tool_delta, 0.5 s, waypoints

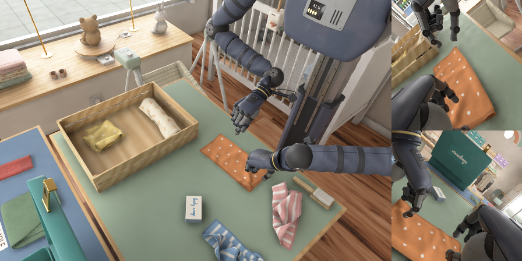R 186 706 678, -26 93 -26, -66 -37 -65, 11, tips 15 28 124, 15 66 126, 7 43 74, -10 40 66, -22 40 59. L 237 765 540, 0 100 0, 68 0 -73, 26, tips 15 -18 124, 15 -75 125, 7 -44 74, -10 -40 66, -22 -39 60. Base. Camera 1604, 2 72 69, 100 -3 0

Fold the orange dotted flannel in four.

R500500500500500500501t500499501i500499500m500500500r500500500l500500500 L501500523500500500499t500500500i500500500m500500500r500500500l500500500 B500500500
